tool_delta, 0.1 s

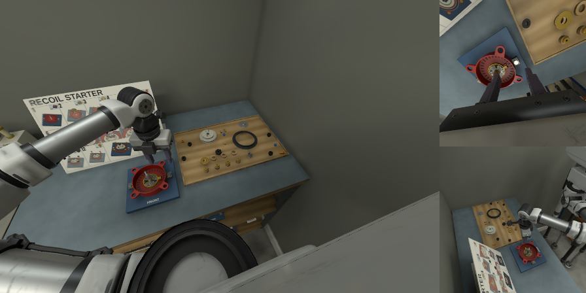R -208 447 316, 0 100 -8, 100 1 5, 52. Base. Camera 572, 0 76 65, 100 0 0

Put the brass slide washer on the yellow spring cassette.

R518540508497503466500 B500500500
